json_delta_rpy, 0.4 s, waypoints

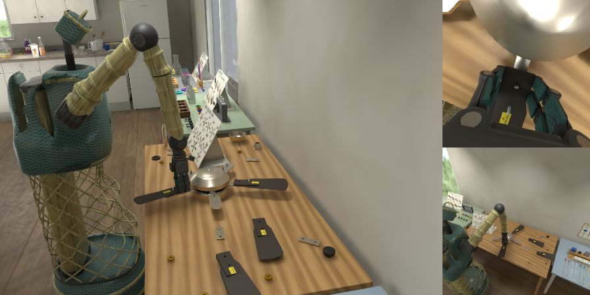R 543 -356 841, 1 0 -100, 31 -95 0, 53. Base. Camera 534 -1983 1708, 12 92 -39, 99 -14 -4

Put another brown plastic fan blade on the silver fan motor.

{"arm": {"position": {"x": 0.5, "y": 0.2, "z": -1.6}, "rotation": {"roll": -0.1, "pitch": 0.1, "yaw": 0.0}, "grip": 0.39}, "base": {"forward": 0.2, "left": 0.0, "turn_left": 0.0}}
